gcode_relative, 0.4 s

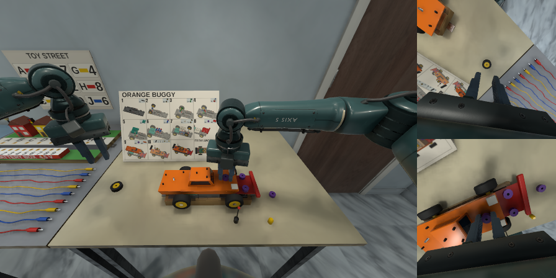R 408 -54 89, 0 -1 -100, -17 -98 1, 20. L 419 320 159, 0 0 -100, -44 90 0, 27. Base. Head 0 35. Camera 117 0 433, 82 0 -57, 0 -100 0

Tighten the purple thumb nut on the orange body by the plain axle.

T1 G91 G1 X0.0 Y0.0 Z0.0 A-0.1 B0.3 C-4.5 S10.6
